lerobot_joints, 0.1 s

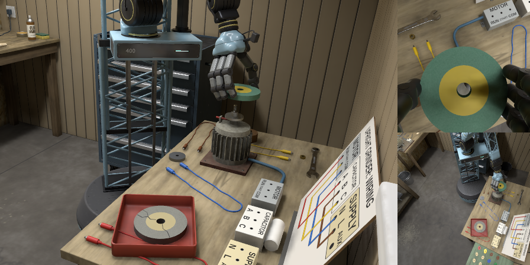R joints -27 19 -5 129 17 9 69, 606 225 236, 35 16 -92, 44 -90 1, 118, tips 0 -71 176, 30 63 178, 0 70 178, -30 63 178. Torso joints 564. Base. Camera 1642 -234 575, -87 28 -40, 28 96 7
{"j1.pos": -26.6, "j2.pos": 19.2, "j3.pos": -5.3, "j4.pos": 129.2, "j5.pos": 17.3, "j6.pos": 9.2, "j7.pos": 69.0, "grip.pos": 77, "thumb_x.pos": 0.0, "thumb_y.pos": -71.0, "thumb_z.pos": 176.4, "index_x.pos": 30.3, "index_y.pos": 63.5, "index_z.pos": 178.2, "middle_x.pos": 0.0, "middle_y.pos": 70.0, "middle_z.pos": 178.1, "ring_x.pos": -30.3, "ring_y.pos": 63.2, "ring_z.pos": 178.3, "t1.pos": 564.2, "forward.pos": 0.0, "left.pos": 0.0, "turn_left.pos": 0.0}

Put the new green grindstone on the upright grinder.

{"j1.pos": -24.3, "j2.pos": 20.6, "j3.pos": -5.1, "j4.pos": 128.2, "j5.pos": 19.0, "j6.pos": 8.5, "j7.pos": 66.6, "grip.pos": 67, "thumb_x.pos": 0.0, "thumb_y.pos": -43.7, "thumb_z.pos": 176.8, "index_x.pos": 30.3, "index_y.pos": 49.6, "index_z.pos": 178.3, "middle_x.pos": 0.0, "middle_y.pos": 51.9, "middle_z.pos": 179.1, "ring_x.pos": -30.3, "ring_y.pos": 49.8, "ring_z.pos": 178.4, "t1.pos": 564.5, "forward.pos": 0.0, "left.pos": 0.0, "turn_left.pos": 0.0}
